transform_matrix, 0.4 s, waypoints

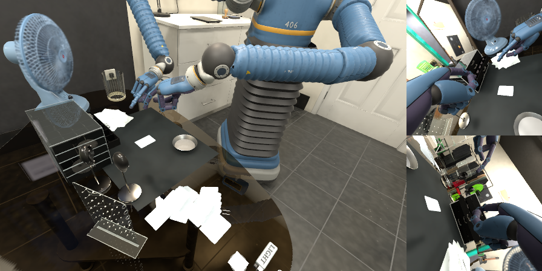R 421 -666 645, 41 -45 -79, 86 -9 50, 0, tips 35 90 107, 29 118 142, 6 31 68, -9 29 62. L 616 -495 735, -14 -17 -98, -6 99 -16, 0, tips 35 -90 107, 30 -118 142, 6 -31 68, -9 -29 62. Camera 1148 -403 1066, -79 4 -61, -2 100 9
right matrix: 0.296 0.863 0.410 0.421 0.887 -0.088 -0.454 -0.666 -0.356 0.498 -0.791 0.645; gripper: 0.000; thumb: 0.035 0.090 0.107; index: 0.029 0.118 0.142; middle: 0.006 0.031 0.068; ring: -0.009 0.029 0.062
left matrix: -0.989 -0.064 -0.137 0.616 -0.041 0.985 -0.166 -0.495 0.145 -0.159 -0.977 0.735; gripper: 0.000; thumb: 0.035 -0.090 0.107; index: 0.030 -0.118 0.142; middle: 0.006 -0.031 0.068; ring: -0.009 -0.029 0.062

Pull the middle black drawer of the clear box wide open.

right matrix: -0.085 0.967 0.240 0.453 0.956 0.147 -0.253 -0.688 -0.280 0.208 -0.937 0.673; middle: 0.006 0.030 0.068
left matrix: -0.989 -0.064 -0.137 0.616 -0.041 0.985 -0.166 -0.495 0.145 -0.158 -0.977 0.735; middle: 0.006 -0.030 0.068; ring: -0.009 -0.029 0.061
